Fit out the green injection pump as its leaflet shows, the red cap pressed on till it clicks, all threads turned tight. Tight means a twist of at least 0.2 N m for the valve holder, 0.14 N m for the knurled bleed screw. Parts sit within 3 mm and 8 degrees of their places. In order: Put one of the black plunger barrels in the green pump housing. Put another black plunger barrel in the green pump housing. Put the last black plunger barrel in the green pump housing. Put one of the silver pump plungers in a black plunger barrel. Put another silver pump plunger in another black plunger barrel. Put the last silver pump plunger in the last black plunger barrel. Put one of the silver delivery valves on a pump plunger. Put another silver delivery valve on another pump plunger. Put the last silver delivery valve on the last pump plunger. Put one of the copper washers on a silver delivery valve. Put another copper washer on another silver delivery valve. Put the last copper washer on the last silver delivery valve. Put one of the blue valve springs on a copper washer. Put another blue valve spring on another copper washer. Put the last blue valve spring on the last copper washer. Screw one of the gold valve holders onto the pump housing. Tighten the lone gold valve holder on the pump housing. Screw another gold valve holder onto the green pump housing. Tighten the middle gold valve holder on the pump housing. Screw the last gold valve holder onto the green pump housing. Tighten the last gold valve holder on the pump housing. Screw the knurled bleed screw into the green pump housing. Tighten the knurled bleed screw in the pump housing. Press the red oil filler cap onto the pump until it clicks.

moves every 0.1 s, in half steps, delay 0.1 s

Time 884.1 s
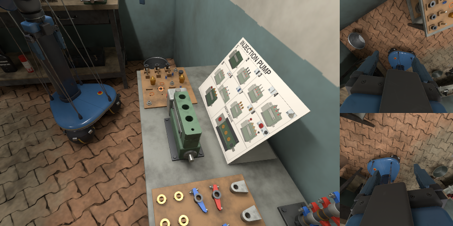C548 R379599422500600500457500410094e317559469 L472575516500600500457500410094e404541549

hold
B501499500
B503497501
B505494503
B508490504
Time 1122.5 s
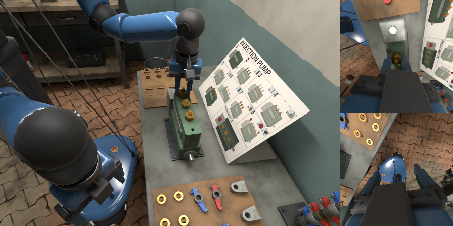C548 R466604281500600500445500417094e402568323 L514604368500600500598500481027e446559408

L500500500500576500500
L498500499500596500500
L498500499500604500500
L498500499500610500500
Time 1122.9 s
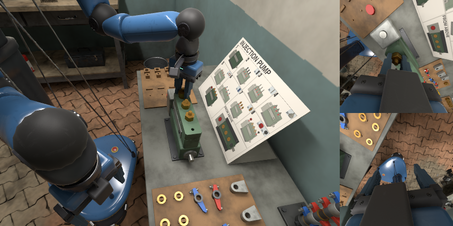C548 R466604281500600500445500417094e402568323 L514604368500600500560500420027e446559408

L498500499500610500500
L500500500500610500500
L500500500500610500500
L500500500500610500500
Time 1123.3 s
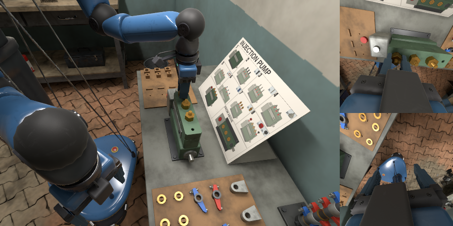C548 R466604281500600500445500417094e402568323 L514604368500600500491500400027e446559408

L500500500500610500500
L500500500500610500500
L500500500500610500500
L500500500500610500500
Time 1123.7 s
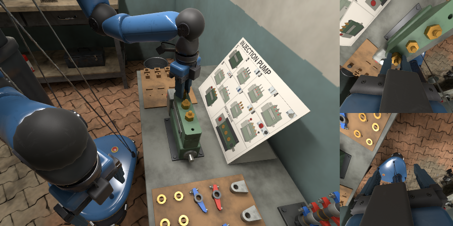C548 R466604281500600500445500417094e402568323 L514604368500600500420500440027e446559408

L500500500500610500500
L500500500500610500500
L500500500500610500500
L500500500500612500500
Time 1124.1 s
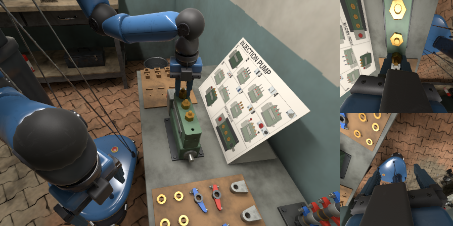C548 R466604281500600500445500417094e402568323 L514604368500600500402500520027e446559408

L500500500500610500500
L500500500500610500500
L500500500500610500500
L500500500500610500500
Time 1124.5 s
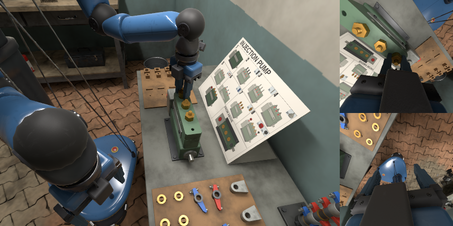C548 R466604281500600500445500417094e402568323 L514604368500600500458500591027e446559408

L500500500500610500500
L500500500500602500500
L500500500500586500500
L500500500500550500500
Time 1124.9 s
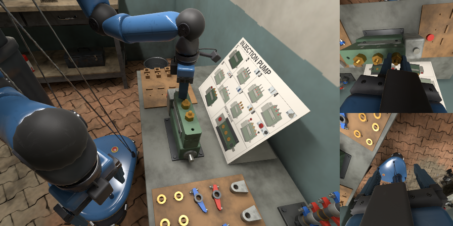C548 R466604281500600500445500417094e402568323 L514604368500600500522500598027e446559408

L500500500500518500500
hold
hold
L500500500500498500510
hold
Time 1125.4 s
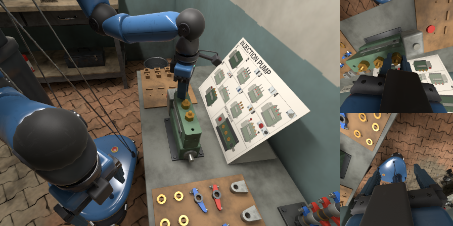C548 R466604281500600500445500417094e402568323 L514604368500600500529500596027e446559408

hold
hold
hold
hold
hold
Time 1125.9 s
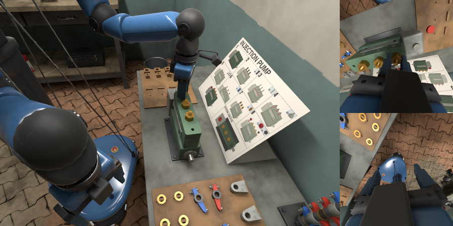C548 R466604281500600500445500417094e402568323 L514604368500600500529500596037e446559408

hold
L500500500500494500500
L500498500500466500500
L498498499500434500500
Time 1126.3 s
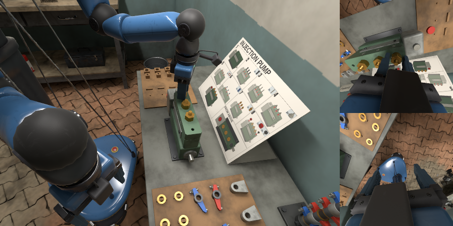C548 R466604281500600500445500417094e402568323 L514604368500600500518500598037e446559408

L498500499500410500500
L499500502500396500500
L499500502500390500500
L500500500500390500500
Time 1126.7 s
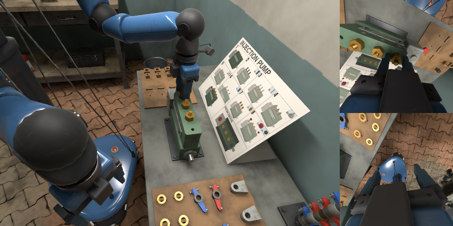C548 R466604281500600500445500417094e402568323 L514604368500600500446500584037e446559408

L500500500500390500500
L500498500500390500500
L500498500500390500500
L500500500500390500500
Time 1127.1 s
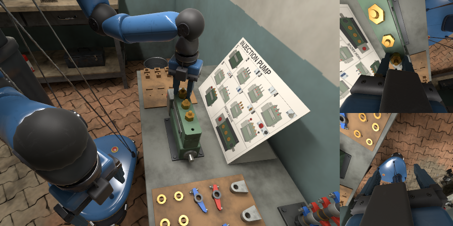C548 R466604281500600500445500417094e402568323 L514604368500600500401500516037e446559408

L500500500500390500500
L500500500500390500500
L500498500499390502500
L500498500499390502500
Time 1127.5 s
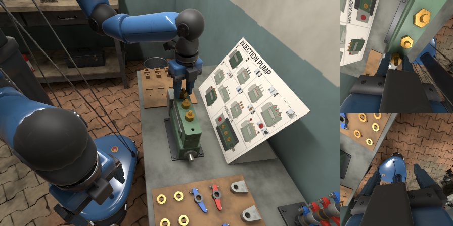C548 R466604281500600500445500417094e402568323 L514604368500600500422500437037e446559408

L500500500500390500500
L498500499500390500500
L498500499500390500500
L499500502500390500500
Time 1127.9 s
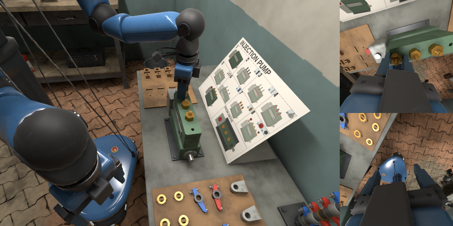C548 R466604281500600500445500417094e402568323 L514604367500600500495500400037e446559408

L499500502500390500500
L500500500500390500500
L500500500500390500500
L500498500500390500500
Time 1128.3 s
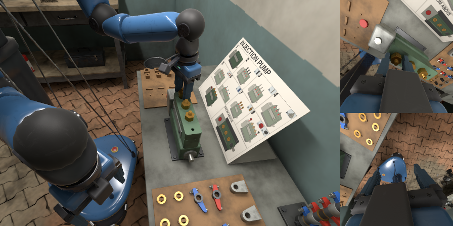C548 R466604281500600500445500417094e402568323 L514604368500600500570500429037e446559408

L500498500500390500500
L500500500500392500500
L500500500500402500500
L500500500500418500500
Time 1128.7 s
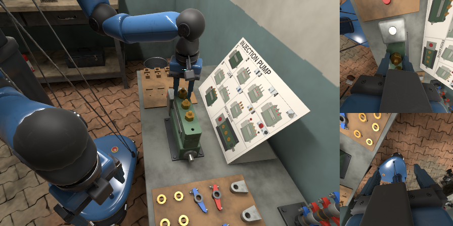C548 R466604281500600500445500417094e402568323 L514604368500600500600500509037e446559408

L500498500500452500500
L500498500500484500500
hold
L498500499500500500482
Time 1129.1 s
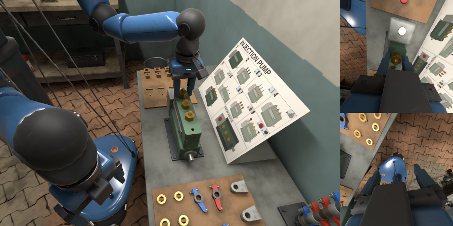C548 R466604281500600500445500417094e402568323 L514604368500600500597500523037e446559408

hold
hold
hold
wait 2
L499500502500506500500
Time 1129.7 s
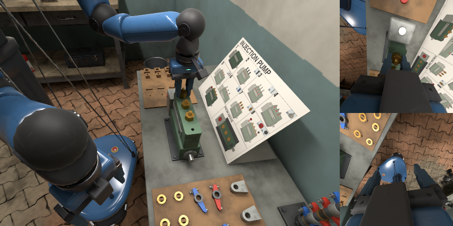C548 R466604281500600500445500417094e402568323 L514604368500600500597500523027e446559408

L499500502500534500500
L499500502500568500500
L500500500500592500500
L500500500500604500500
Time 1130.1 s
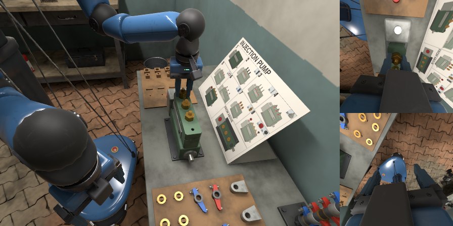C548 R466604280500600500445500417094e402568323 L514604368500600500599500487027e446559408

L500500500500608500500
L500500500500610500500
L500500500500610500500
L500500500500610500500
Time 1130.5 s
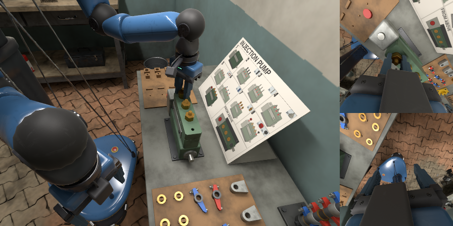C548 R466604281500600500445500417094e402568323 L514604368500600500558500419027e446559408

L500500500500610500500
L500500500500610500500
L500500500500610500500
L500500500500610500500
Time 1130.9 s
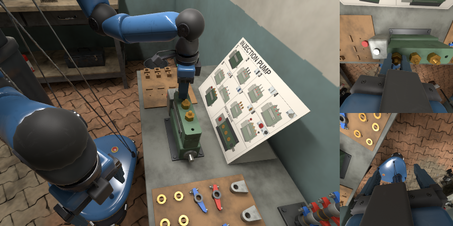C548 R466604281500600500445500417094e402568323 L514604368500600500479500402027e446559408

L500500500500610500500
L500500500500610500500
L500500500500610500500
L500500500500610500500
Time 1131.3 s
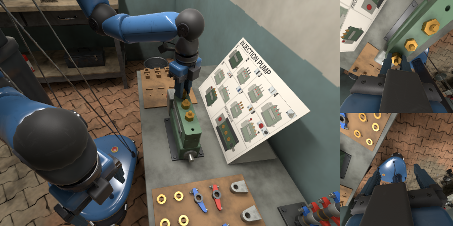C548 R466604281500600500445500417094e402568323 L514604368500600500413500450027e446559408

L500500500500610500500
L500500500500610500500
L500500500500612500500
L500500500500610500500
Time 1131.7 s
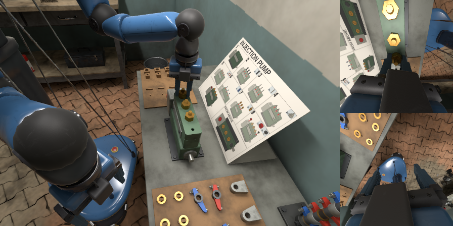C548 R466604281500600500445500417094e402568323 L514604368500600500405500531027e446559408

L498500499500610500500
L498500499500610500500
L498500499500610500500
L498500499500608500500
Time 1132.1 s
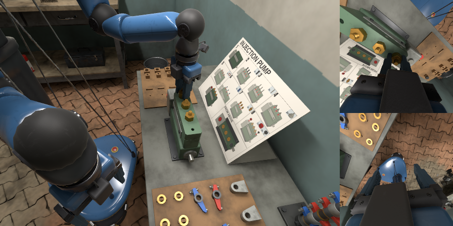C548 R466604281500600500445500417094e402568323 L514604368500600500460500592027e446559408

L498500499500600500500
L498500499500582500500
L498500499500548500500
hold
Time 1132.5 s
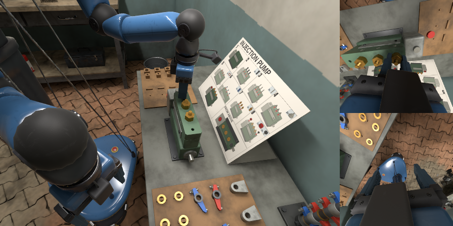C548 R466604281500600500445500417094e402568323 L514604368500600500526500597027e446559408

hold
L500500500500500500500
hold
L498500499500500500510
hold
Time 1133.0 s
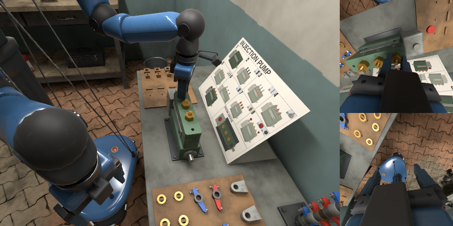C548 R466604281500600500445500417094e402568323 L514604368500600500529500596027e446559408

hold
hold
L500498500500494500500
L499500502500466500500
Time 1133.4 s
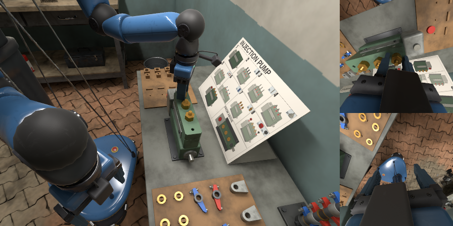C548 R466604281500600500445500417094e402568323 L513604367500600500527500596037e446559408

L501500503500432500500
L502500501500408500500
L500498500500396500500
L498498499500392500500
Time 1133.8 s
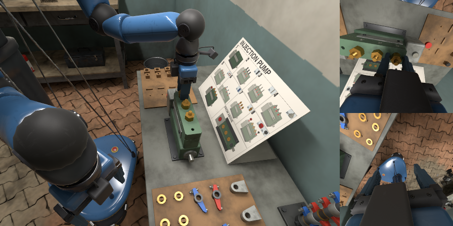C548 R466604281500600500445500417094e402568323 L514604368500600500464500593037e446559408

L498500499500390500500
L500500500500390500500
L500500500502390501500
L500500500500390500500
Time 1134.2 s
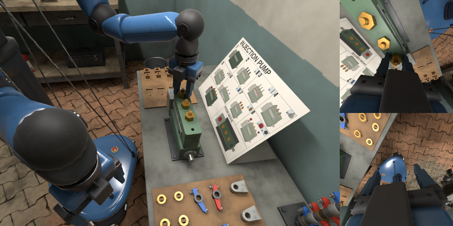C548 R466604281500600500445500417094e402568323 L514605368500600500407500536037e446559408

L500500500500390500500
L500500500500390500500
L500498500500390500500
L500498500500390500500
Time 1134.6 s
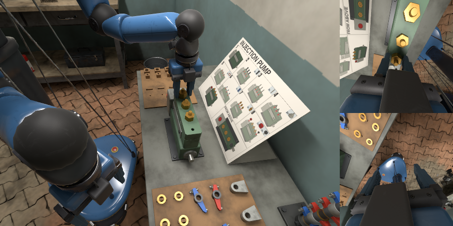C548 R466604281500600500445500417094e402568323 L514605368500600500411500455037e446559408

L500500500500390500500
L500500500500390500500
L499500502500390500500
L499498502500390500500
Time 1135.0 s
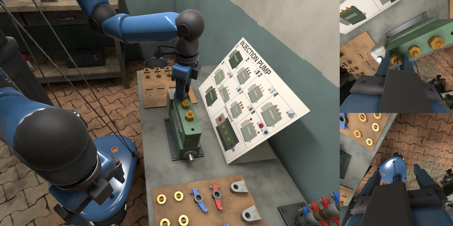C548 R466604281500600500445500417094e402568323 L514605368500600500484500401037e446559408

L500500500500390500500
L500500500498390499500
L500500500498390499500
L500498500500390500500
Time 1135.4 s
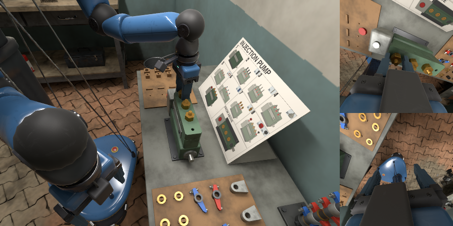C548 R466604281500600500445500417094e402568323 L514605368500600500563500422037e446559408

L500498500500390500500
L498500499500390500500
L500500500500392500500
L500500500500402500500
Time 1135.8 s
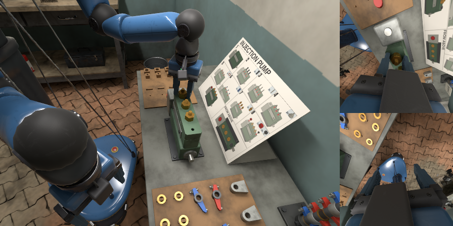C548 R466604281500600500445500417094e402568323 L514604368500600500600500493037e446559408

L500500500500418500500
L500500500500452500500
L500498500500484500500
hold
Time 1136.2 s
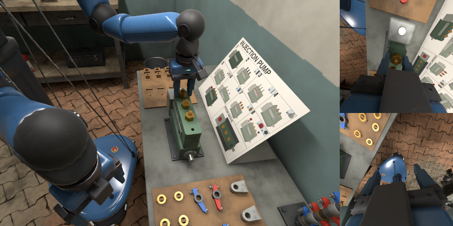C548 R466604281500600500445500417094e402568323 L514604368500600500597500523037e446559408

L500500500500500500482
hold
hold
hold
hold
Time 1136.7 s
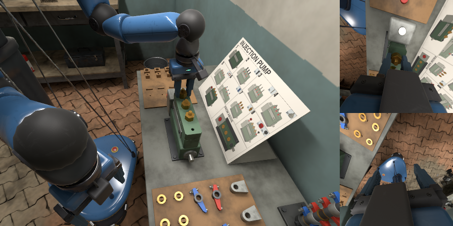C548 R466604281500600500445500417094e402568323 L514605368500600500597500523027e446559408

hold
L500498500500506500500
L500498500500536500500
L500500500498568499500
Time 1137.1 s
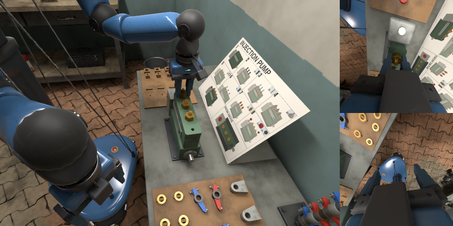C548 R466604281500600500445500417094e402568323 L514605368500600500599500512027e446559408

L500500500498592499500
L500500500500604500500
L500500500500608500500
L500500500500610500500
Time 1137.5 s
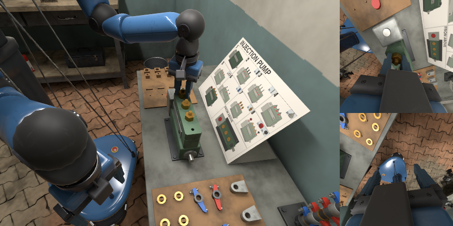C548 R466604281500600500445500417094e402568323 L514605368500600500581500441027e446559408

L500500500500610500500
L500500500500610500500
L500500500500610500500
L500500500500610500500
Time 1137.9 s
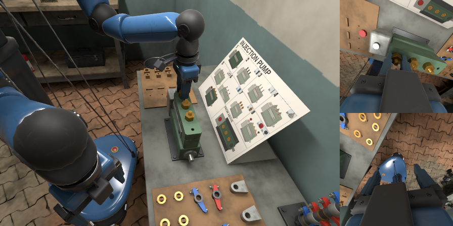C548 R466604281500600500445500417094e402568323 L514605368500600500510500400027e446559408

L500500500500610500500
L500500500500610500500
L500500500500610500500
L500500500500610500500
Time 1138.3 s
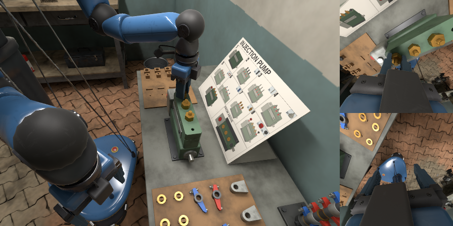C548 R466604281500600500445500417094e402568323 L514605368500600500433500426027e446559408

L500500500500610500500
L500500500500610500500
L500500500500610500500
L500500500500612500500
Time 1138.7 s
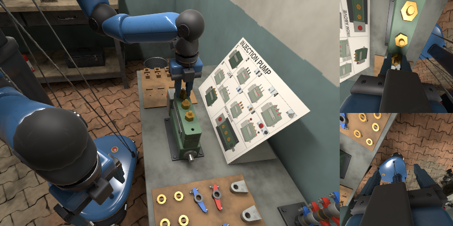C548 R466604281500600500445500417094e402568323 L514605368500600500400500500027e446559408

L500500500500612500500
L500500500500610500500
L500500500500610500500
L500500500500610500500
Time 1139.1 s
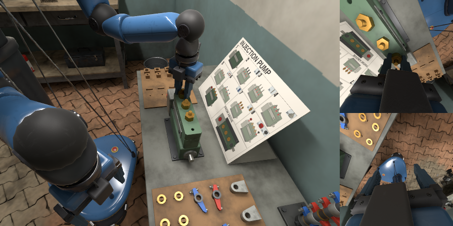C548 R466604281500600500445500417094e402568323 L514605368500600500434500575027e446559408

L498500499500610500500
L498500499500608500500
L498500499500598500500
L500500500500582500500
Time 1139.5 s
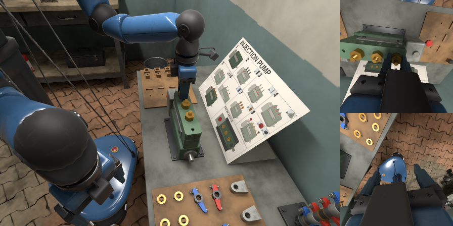C548 R466604281500600500445500417094e402568323 L514605368500600500515500599027e446559408

L500500500500548500500
L500500500500516500500
hold
hold
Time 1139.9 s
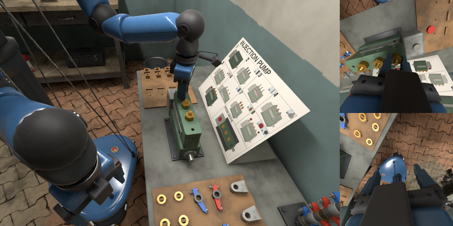C548 R466604281500600500445500417094e402568323 L514605368500600500529500596027e446559408

L500498500500500500510
hold
hold
hold
L498500499500482500500
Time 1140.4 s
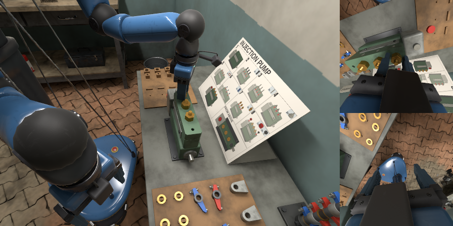C548 R466604281500600500445500417094e402568323 L514605368500600500529500596037e446559408

L498500499500448500500
L500500500500418500500
L499500502500400500500
L499500502500394500500
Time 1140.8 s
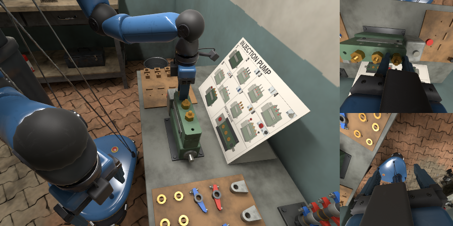C548 R466604281500600500445500417094e402568323 L514605368500600500474500597037e446559408

L500500500500390500500
L500500500500390500500
L500498500500390500500
L500498500500390500500
